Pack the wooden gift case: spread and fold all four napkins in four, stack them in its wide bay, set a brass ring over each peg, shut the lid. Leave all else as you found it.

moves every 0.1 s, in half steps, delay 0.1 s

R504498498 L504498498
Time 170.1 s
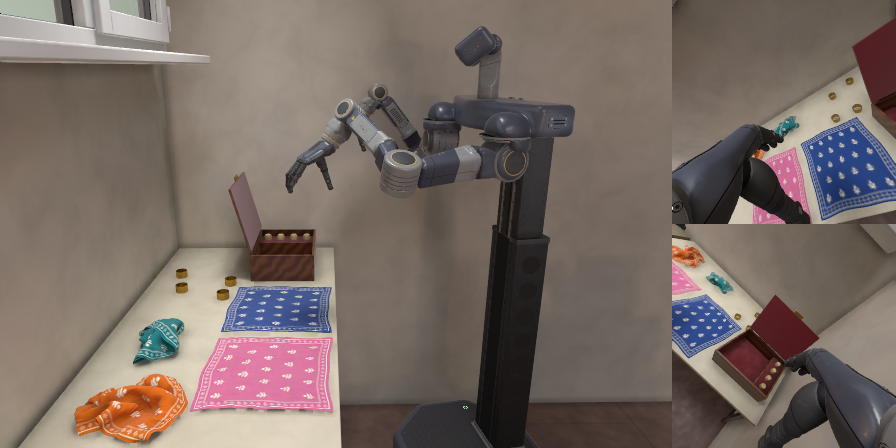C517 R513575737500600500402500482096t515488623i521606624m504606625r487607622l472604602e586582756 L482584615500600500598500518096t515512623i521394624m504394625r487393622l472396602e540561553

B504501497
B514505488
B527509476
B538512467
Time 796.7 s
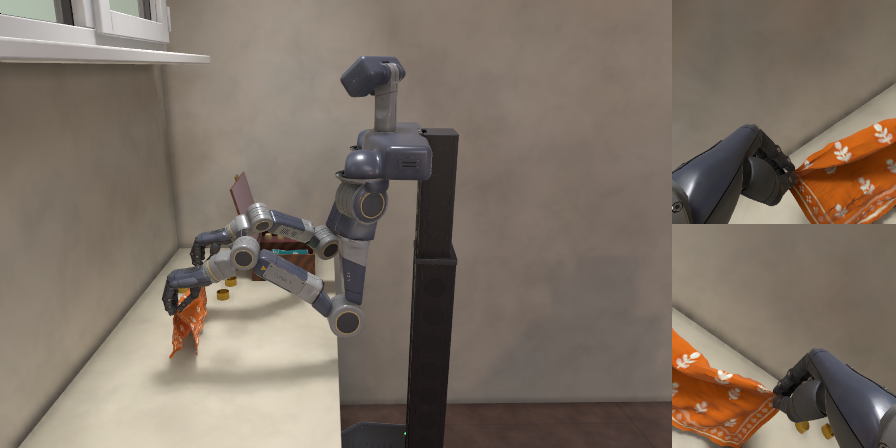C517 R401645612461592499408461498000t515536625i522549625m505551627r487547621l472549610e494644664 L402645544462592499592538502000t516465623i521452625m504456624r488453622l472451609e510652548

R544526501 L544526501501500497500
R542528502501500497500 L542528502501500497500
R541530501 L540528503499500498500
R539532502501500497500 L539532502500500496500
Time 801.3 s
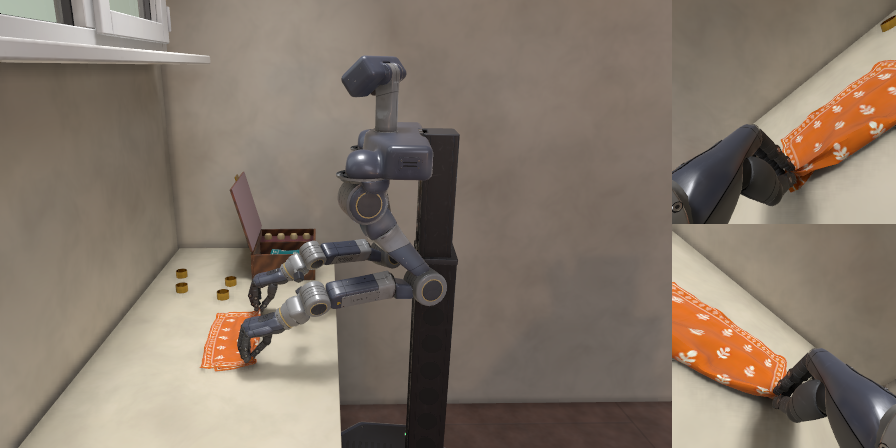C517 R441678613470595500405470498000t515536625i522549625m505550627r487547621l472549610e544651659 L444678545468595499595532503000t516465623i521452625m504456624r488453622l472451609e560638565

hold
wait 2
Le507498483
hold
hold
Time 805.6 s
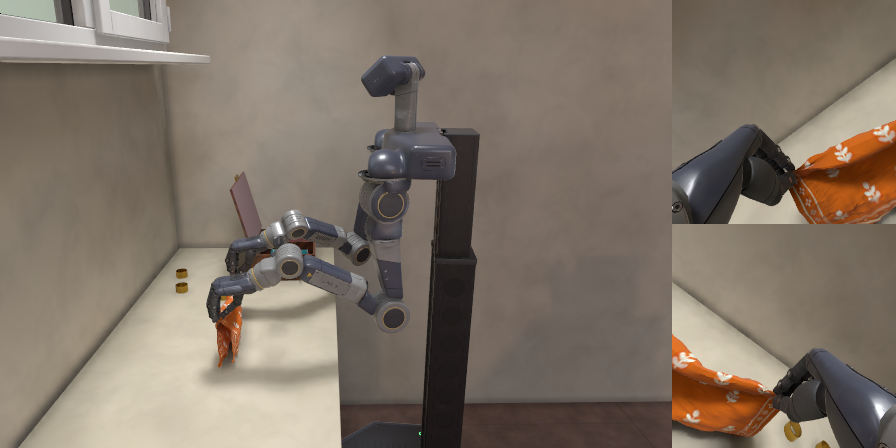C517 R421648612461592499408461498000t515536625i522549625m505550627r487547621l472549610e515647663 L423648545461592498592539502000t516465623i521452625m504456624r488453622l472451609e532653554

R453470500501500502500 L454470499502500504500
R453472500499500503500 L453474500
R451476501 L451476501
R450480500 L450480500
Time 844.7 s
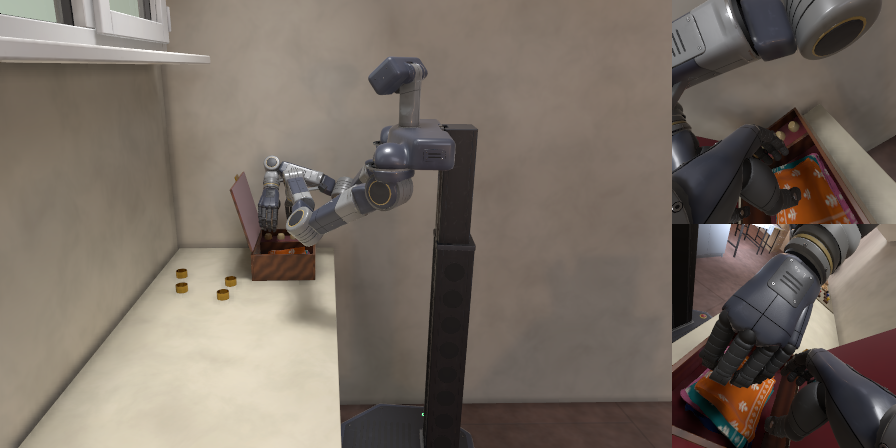C517 R442644719500600499495499400067t515506625i521589626m504587625r487588622l472588609e512617738 L467643711500600501505501400049t515485625i521421625m504421625r487420621l472419609e478616609

R506486474500520500500m500501500l500503499 L501480404500490500500
R505492472500522500500 L500488402498490501500
R503496471500524500500 L500494402500488500500
R503498471500526500500 L497498402500486500500
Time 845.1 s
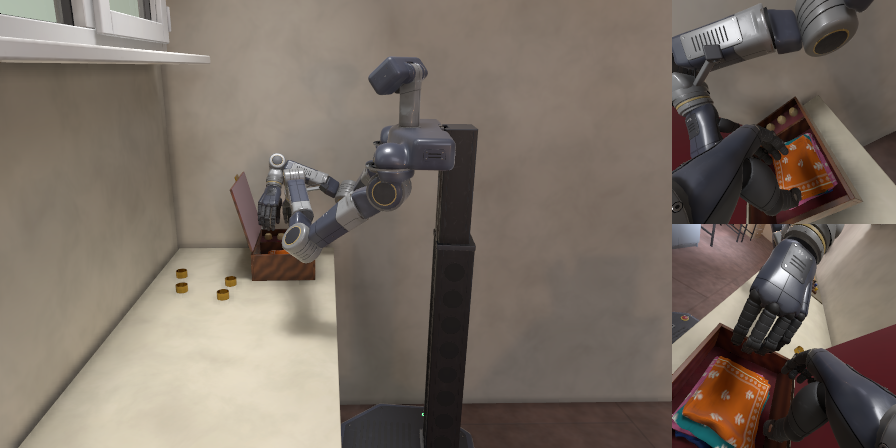C517 R443642713500600499479499402070t515504625i521589626m504590625r487589621l473591608e515621737 L467639690499600502513502401049t515485625i521421625m504421625r487420621l472418609e479624593

R504498469500526500500 L495500401500484500500e520534428
R504498469499526498500 L495500401500482500500e526532429
R503498467499528498500 L493500402502480499500e537534433
R503500467499530498500 L490500401502478499500e544536438
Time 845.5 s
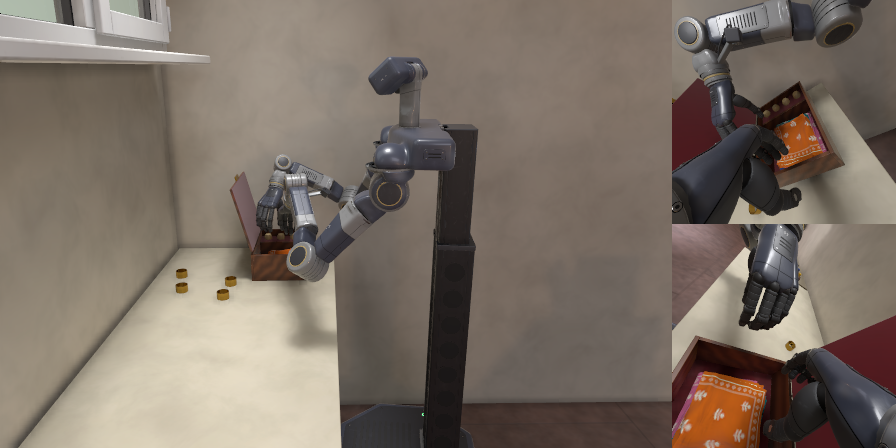C517 R444642707501600499460499408070t515504625i521589626m504589625r487589621l473591608e519626734 L466639669499600503526503403050t515485625i521421625m504421625r487420621l472418609e485632577

R502500465499530498500 L488500402503476501500e549536444
R503498464499530498500 L488500402503476501500e557534449
R503498460499530498500 L487500403503474501500e561530456
R503498460499532498500 L487500403501474502500
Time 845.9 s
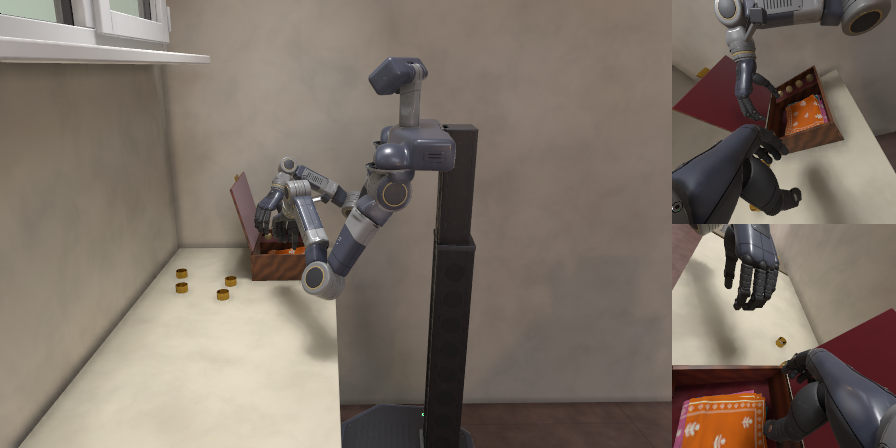C517 R444642699502600498440499420070t515504625i521589626m504589625r487589621l473591608e521631731 L463639648498600506543506410050t515485625i521421625m504421625r487420621l472418609e498640566

R502500458498532496500 L487502403501474502500
R501500456498532496500 L485500404504474503500
R500500450496532497500 L484502406502474504500
R499500446496534497500 L485504408501474502500
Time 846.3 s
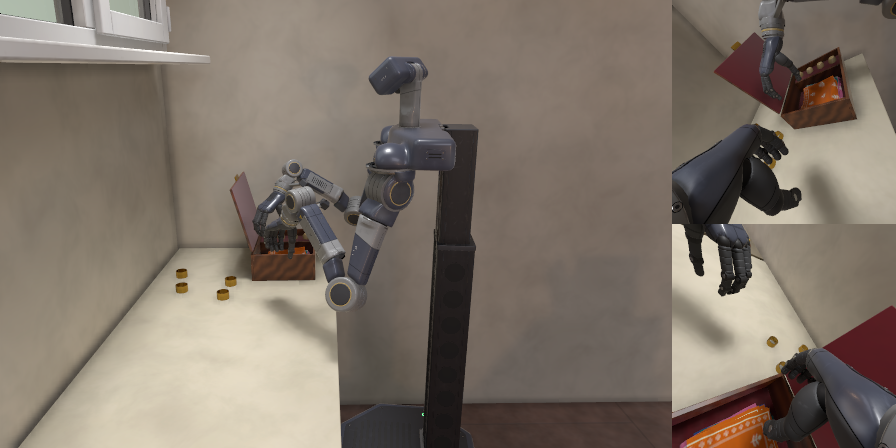C517 R444642690504600496422500437070t515504625i521589626m504589625r487589621l473591608e522635726 L459639627494600508560510420050t515485625i521421625m504421625r487420621l472418609e514647562

R495502444496534497500 L485508413501474502500
R492504443496534497500 L482510416501474502500
R489506440495534498500 L482512419501474502500
R485508438493536499500 L483514421501474502500
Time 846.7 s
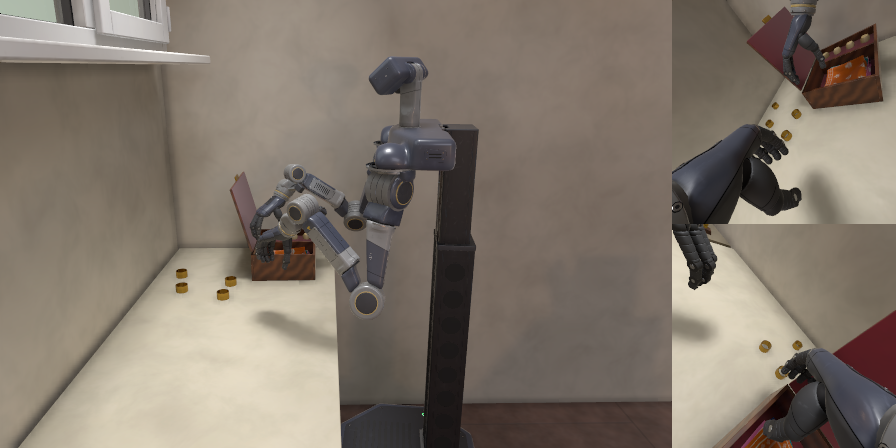C517 R442643678504600492409500459070t515504625i521590626m504589625r487589621l473591608e519637720 L456641609492599508574512434050t515485625i521421625m504421625r487420621l472418609e526650565

R483510434493536499500 L483516421502474504500
R481510435493534499500 L480518420502472504500
R475514436493534499500 L478518416501470502500
R469518437493532499500 L477520415499470503500
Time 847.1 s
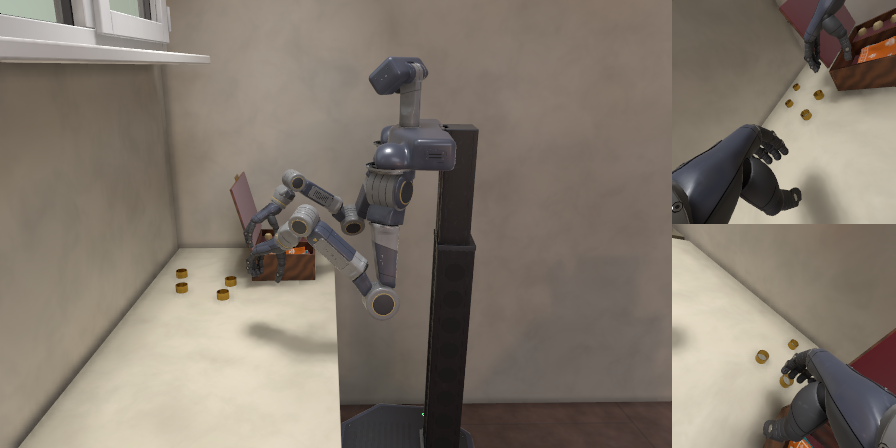C517 R438645663502599486401500484070t515504625i521590626m504589625r487589621l473591608e514638713 L451645591488599508586514451050t515485625i521421625m504421625r487420621l472418609e533652570

R460522442491530500500 L477520415499470503500
R452528449489526501500 L477520415500470504500
R442536459491520500500 L479518423500474504500e506500494
R433542468494516501500 L482516437499478503500e502498490
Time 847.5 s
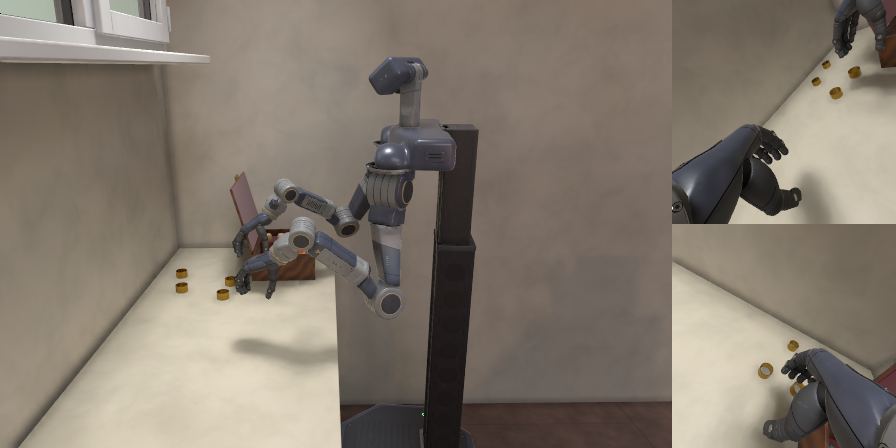C517 R428651651499598479400500505070t515504625i521590626m504589625r487589621l473591608e507637705 L445649572484599505594516472050t515485625i521421625m504421625r487420621l472418609e535652572

R434542479494512501500 L485514451500482500500
R442538485495510503500 L489512463500486500500
R457528491495506503500 L492508472499490503500
R470520495 L495504482499494503500
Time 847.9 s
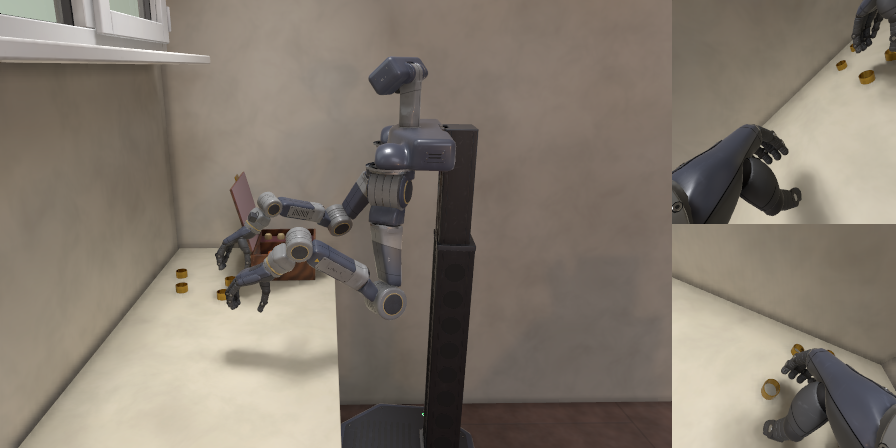C517 R413660645497597475401500514070t515504625i521590626m504589625r487589621l473591608e501634701 L442653561483599503597517484050t515485625i521421625m504421625r487420621l472418609e535652571

R486508499
L502498499
hold
hold
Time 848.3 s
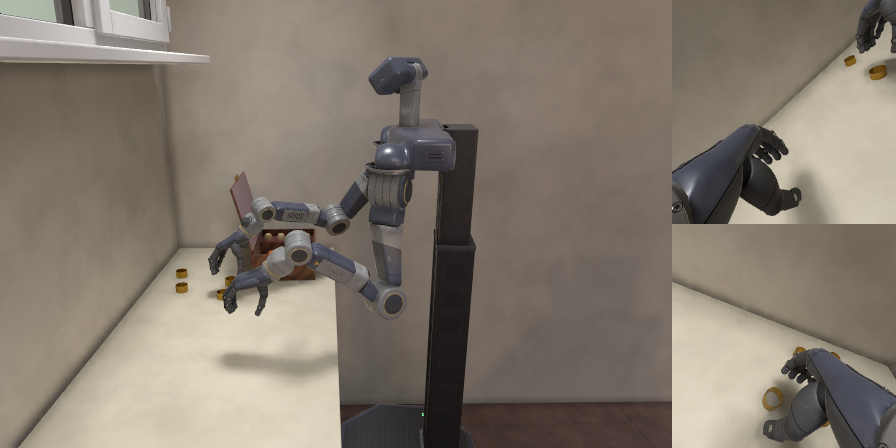C517 R411662645496597475401500514070t515504625i521590626m504589625r487589621l473591608e501633700 L441653560482598503597518485050t515485625i521421625m504421625r487420621l472418609e535652571

hold
hold
R502500504 L502500504
R503500505 L503500505
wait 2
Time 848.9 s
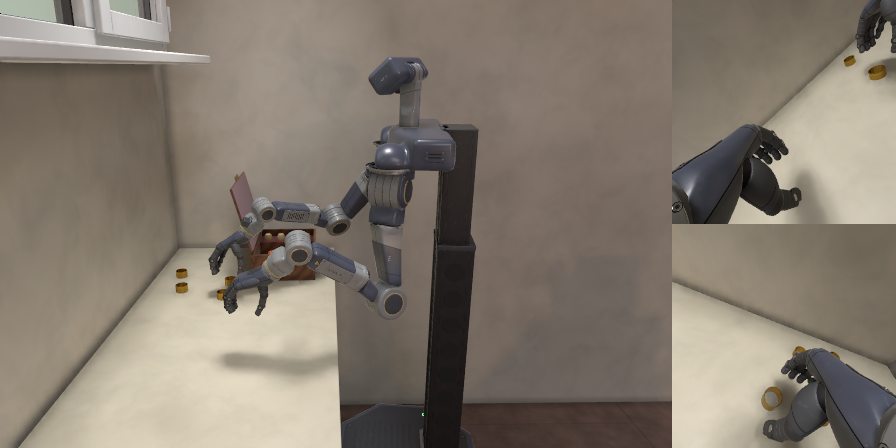C517 R411662645496597475401500514070t515504625i521590626m504589625r487589621l473591608e501634700 L441653560483598503597518485050t515485625i521421625m504421625r487420621l472418609e535652571

hold
Rl500499500
Rt500498500i499502500m500494499r500499500
Rt500493500i497508500m500478491r500484496l501493502
Rt500488499i496513499m501459469r501463482l504470499
Rt500486498i495513498m502462455r502454459l507450479
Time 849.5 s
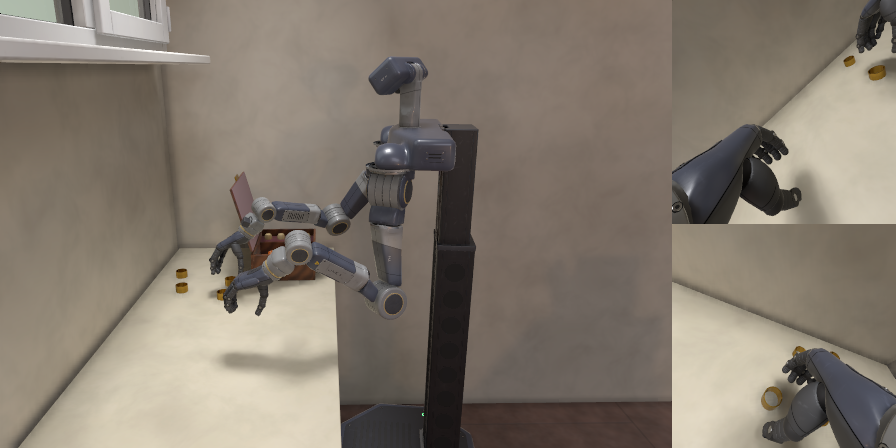C517 R411662645496597475401500514068t515498625i518598626m504566615r488572617l474581610e501634700 L441653560483598503597518485050t515485625i521421625m504421625r487420621l472418609e535652571

Rm502478460r502469453l506456455
Rt500494499r501487464l502480455
Rm500499492l500498473
Rr501499495l500503492
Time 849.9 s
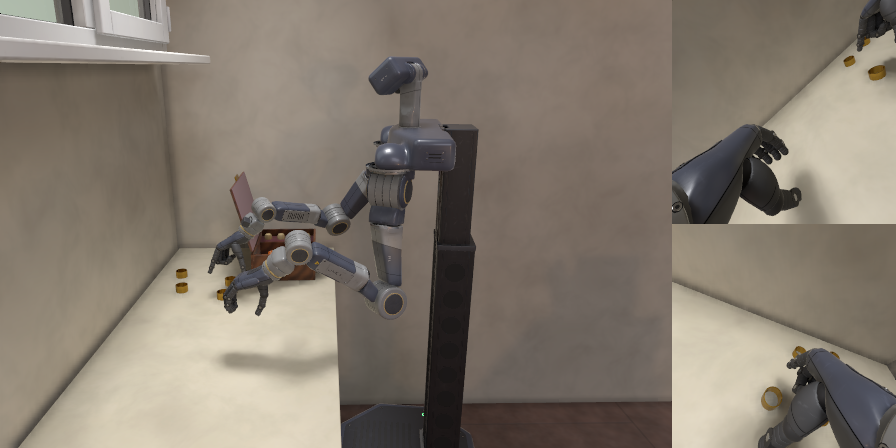C517 R411662645496597475401500514072t515488623i515605624m506544575r489540568l478539564e501634700 L441653560483598503597518485050t515485625i521421625m504421625r487420621l472418609e535652571

Rt500509501i500496501r501500498l500501496
R498502501498502501500t500512502i500489502
R496506502t500513501i500489501r500500499l500500498
R496512502497500499500t500512500i500487500
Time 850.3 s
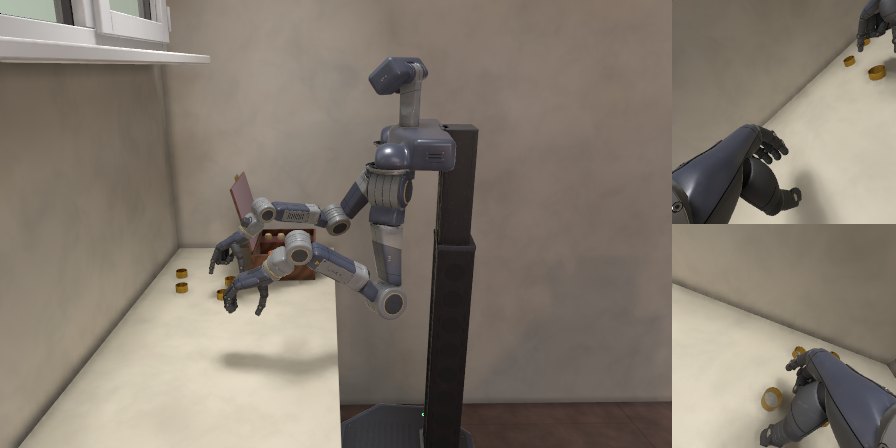C517 R411662645496596474401500515056t515499625i515596626m506544574r490540567l478540560e501634700 L441653560483598503597518485050t515485625i521421625m504421625r487420621l472418609e535652571

R495516503496500500500t500510500i500489500
R493520504494500501500t500504500i500495500
R491524505495500503500t501518499i501481499m500500498r500500498l500500498e503500505
R493526504495500503500t500504500i500496500m501500500r500500499l501500500
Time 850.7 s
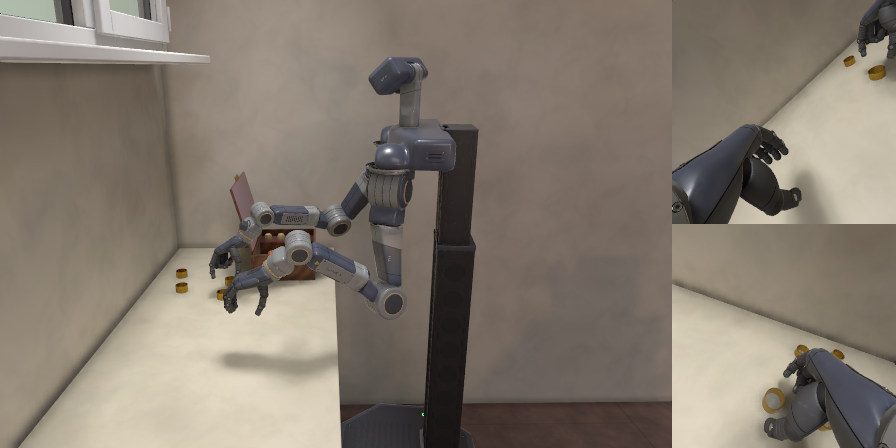C517 R409667646495595470401500515039t515509625i515584625m506544574r490540566l478539559e502634701 L441653560482598503597518485050t515485625i521421625m504421625r487420621l472418609e535652571

R493526504496500500500t501520498i501481498m500500498r500500498l501500498
R495526503496500500500t499494500i499507500m500500501r500500501l500500501
R496526502496500502500
R498526501
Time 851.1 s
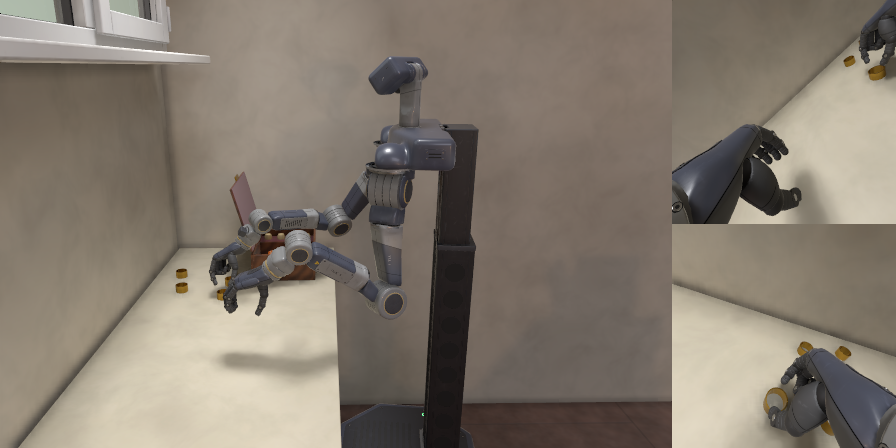C517 R407673646495594467401500515031t515515624i515579625m506544574r490540566l479539559e503635700 L441653560483598503597518485050t515485625i521421625m504421625r487420621l472418609e535652571

R498524501498500501500t500495500i500504500
R499524503
R501520502
R503514501
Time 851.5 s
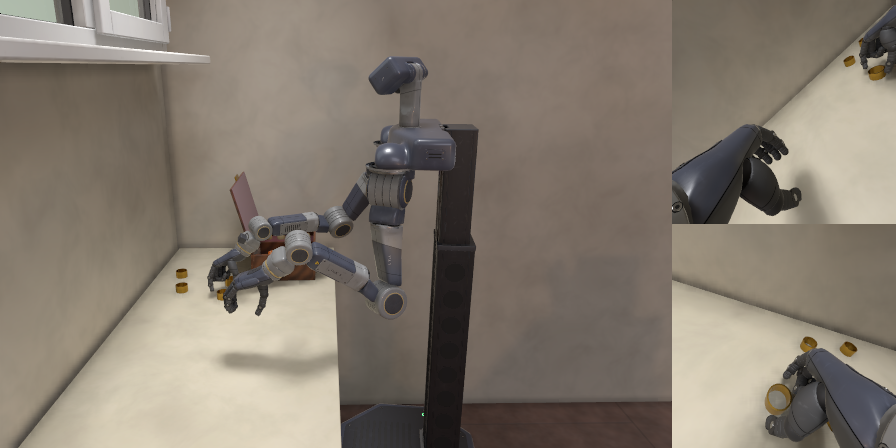C517 R406678646495594467401500515038t515510624i515583625m506544574r490540566l478539560e504636700 L441653560483598503597518485050t515485625i521421625m504421625r487420621l472418609e535652571

R502510499
hold
R503500501
hold
